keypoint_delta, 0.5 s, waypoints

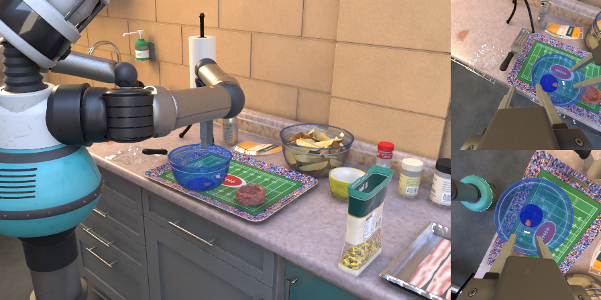R -59 486 1273, -2 100 -2, 32 2 95, 42. L -223 433 1271, 20 82 53, 97 -10 -21, 42. Camera 650, 0 37 93, 100 0 0

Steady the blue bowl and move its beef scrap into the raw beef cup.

R499500500501500500501500500 L522560517517472525520472535
